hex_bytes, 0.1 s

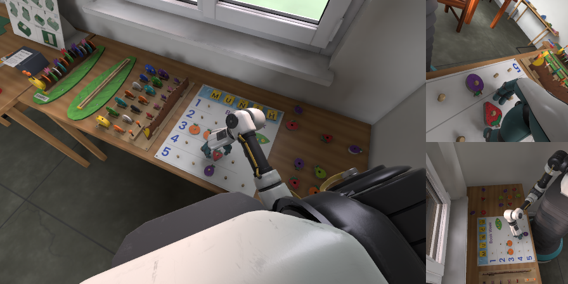R 19 711 347, 0 100 0, -100 0 -8, 52, tips 15 13 124, 24 81 125, 6 80 125, -10 41 63, -22 40 56. Base. Camera 1497, 0 87 49, 100 0 0

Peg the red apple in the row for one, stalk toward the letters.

7CC78278D8017FF8555988008008008007F08008007EE800800800800800800800800800800
